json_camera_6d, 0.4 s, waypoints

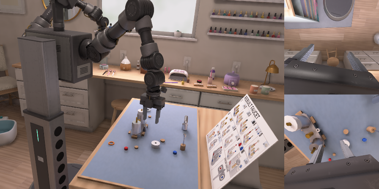R 43 120 1089, -7 93 37, 88 23 -41, 54. L -302 -339 1704, -6 93 36, -90 -21 38, 110. Base. Camera 619, 6 -93 -36
{"right": {"position": [0.043, 0.120, 1.089], "rotation": [0.465, -0.297, 0.834, 0.883, 0.226, -0.412], "gripper": 0.054}, "left": {"position": [-0.302, -0.339, 1.704], "rotation": [-0.434, 0.301, -0.849, -0.899, -0.210, 0.384], "gripper": 0.110}, "base": [0.000, 0.000, 0.000]}

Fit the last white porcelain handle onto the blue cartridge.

{"right": {"position": [0.064, 0.188, 1.041], "rotation": [0.465, -0.294, 0.835, 0.883, 0.220, -0.414], "gripper": 0.054}, "left": {"position": [-0.304, -0.339, 1.705], "rotation": [-0.433, 0.301, -0.849, -0.899, -0.209, 0.385], "gripper": 0.110}, "base": [0.000, 0.000, 0.000]}
